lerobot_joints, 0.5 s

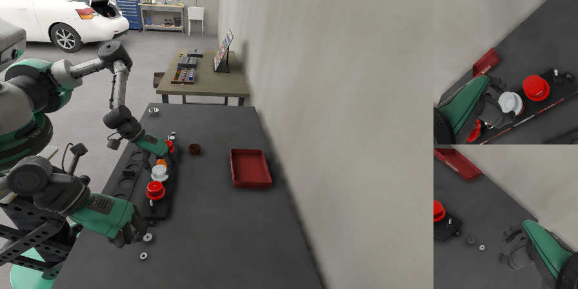R joints 110 82 -88 118 74 -70 39, 514 -325 142, 1 0 -100, 100 0 1, 28, tips 15 25 124, 23 68 125, 6 69 125, -10 40 66, -21 40 60. L joints 122 17 -110 102 69 -70 91, 528 -42 75, 0 0 -100, -100 0 0, 43, tips 15 -19 124, 23 -77 125, 6 -77 125, -10 -40 64, -21 -39 58. Torso joints 198. Base. Camera 690 -605 596, 5 81 -58, 100 -2 5
{"right_j1.pos": 110.3, "right_j2.pos": 82.0, "right_j3.pos": -87.7, "right_j4.pos": 117.7, "right_j5.pos": 74.2, "right_j6.pos": -69.9, "right_j7.pos": 38.6, "right_grip.pos": 29, "right_thumb_x.pos": 14.8, "right_thumb_y.pos": 25.5, "right_thumb_z.pos": 124.0, "right_index_x.pos": 23.4, "right_index_y.pos": 68.0, "right_index_z.pos": 125.4, "right_middle_x.pos": 5.9, "right_middle_y.pos": 68.8, "right_middle_z.pos": 125.1, "right_ring_x.pos": -10.0, "right_ring_y.pos": 40.3, "right_ring_z.pos": 65.9, "right_little_x.pos": -21.0, "right_little_y.pos": 39.6, "right_little_z.pos": 59.6, "left_j1.pos": 121.9, "left_j2.pos": 16.5, "left_j3.pos": -110.4, "left_j4.pos": 101.5, "left_j5.pos": 69.4, "left_j6.pos": -69.8, "left_j7.pos": 91.3, "left_grip.pos": 45, "left_thumb_x.pos": 15.5, "left_thumb_y.pos": -19.3, "left_thumb_z.pos": 124.0, "left_index_x.pos": 23.5, "left_index_y.pos": -77.1, "left_index_z.pos": 124.9, "left_middle_x.pos": 6.1, "left_middle_y.pos": -76.9, "left_middle_z.pos": 124.8, "left_ring_x.pos": -9.6, "left_ring_y.pos": -40.3, "left_ring_z.pos": 64.0, "left_little_x.pos": -21.3, "left_little_y.pos": -39.3, "left_little_z.pos": 58.0, "t1.pos": 198.1, "forward.pos": 0.0, "left.pos": 0.0, "turn_left.pos": 0.0}

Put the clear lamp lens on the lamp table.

{"right_j1.pos": 111.6, "right_j2.pos": 66.7, "right_j3.pos": -90.9, "right_j4.pos": 121.2, "right_j5.pos": 65.7, "right_j6.pos": -77.7, "right_j7.pos": 63.2, "right_grip.pos": 28, "right_thumb_x.pos": 15.1, "right_thumb_y.pos": 25.3, "right_thumb_z.pos": 124.7, "right_index_x.pos": 23.4, "right_index_y.pos": 67.8, "right_index_z.pos": 126.1, "right_middle_x.pos": 6.0, "right_middle_y.pos": 67.9, "right_middle_z.pos": 125.7, "right_ring_x.pos": -10.0, "right_ring_y.pos": 40.3, "right_ring_z.pos": 66.8, "right_little_x.pos": -21.2, "right_little_y.pos": 38.4, "right_little_z.pos": 59.3, "left_j1.pos": 126.5, "left_j2.pos": 26.3, "left_j3.pos": -109.3, "left_j4.pos": 103.4, "left_j5.pos": 74.1, "left_j6.pos": -69.4, "left_j7.pos": 81.6, "left_grip.pos": 28, "left_thumb_x.pos": 17.3, "left_thumb_y.pos": -46.9, "left_thumb_z.pos": 117.0, "left_index_x.pos": 22.7, "left_index_y.pos": -62.1, "left_index_z.pos": 122.9, "left_middle_x.pos": 6.2, "left_middle_y.pos": -60.8, "left_middle_z.pos": 120.8, "left_ring_x.pos": -9.5, "left_ring_y.pos": -40.3, "left_ring_z.pos": 58.3, "left_little_x.pos": -19.9, "left_little_y.pos": -39.0, "left_little_z.pos": 54.1, "t1.pos": 200.1, "forward.pos": 0.0, "left.pos": -0.1, "turn_left.pos": 0.0}
